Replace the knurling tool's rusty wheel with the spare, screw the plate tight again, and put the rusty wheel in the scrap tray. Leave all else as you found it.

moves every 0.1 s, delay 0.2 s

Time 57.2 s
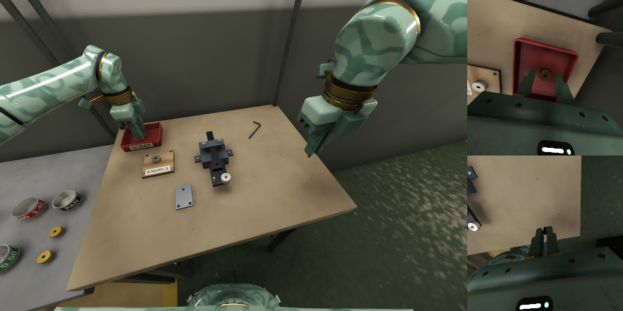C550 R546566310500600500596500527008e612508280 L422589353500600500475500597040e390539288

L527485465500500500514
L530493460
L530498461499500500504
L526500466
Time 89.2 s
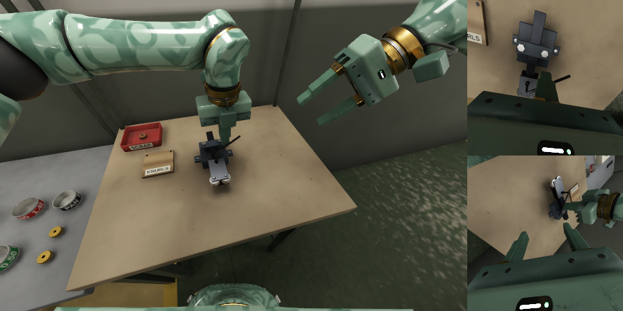C550 R541547322436576500424436500070e625532274 L500574321499600500595501532000e430517303

L490500451500488499500
L469500459500488499500e466508496
L454500477500488500500
L448500500499488500500
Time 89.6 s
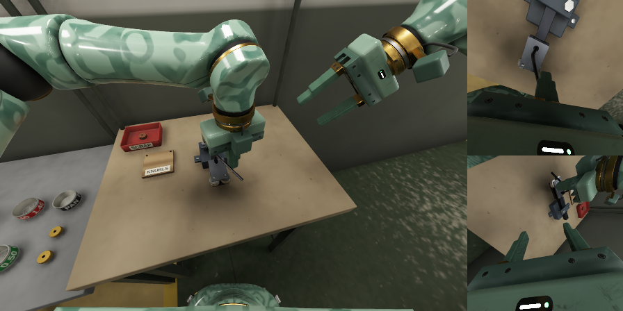C550 R541547322435576500424435500070e625533274 L497574302499600501588500548000e425518302

L454500523499488500500
L468500541499488501500
L490500549500488501500
L514500549500488501500
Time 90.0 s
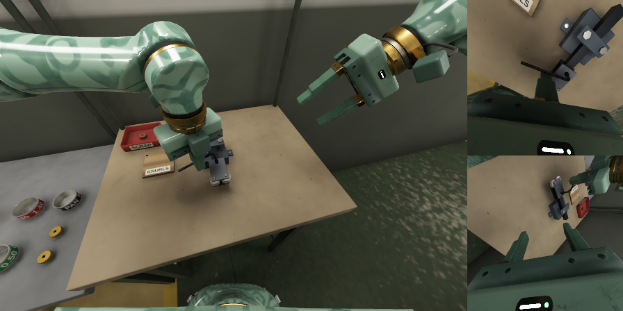C550 R541547322435576500424435500070e625533274 L479574310500600500578500563000e408520297

L534500537501488501500
L548500517501488500500
L550500493501488500500
L543499471501488500500
